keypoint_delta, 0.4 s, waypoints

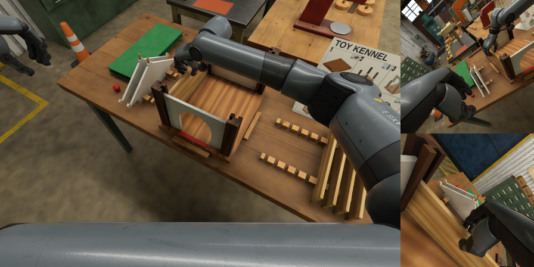R -47 518 570, 6 98 18, -91 -2 41, 23, tips 16 27 123, 25 66 124, 6 66 125, -14 66 121. L -381 306 360, 0 100 0, -42 0 -91, 22, tips 17 -27 124, 25 -66 125, 6 -66 124, -14 -66 121. Base. Head 0 60. Camera 687, 0 87 50, 100 0 0

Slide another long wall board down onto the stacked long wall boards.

R526443479486501504512501492t502513498i500494499m500495498r500500500 L500500500t500500500i500500500m500500500r500500500 B500500500
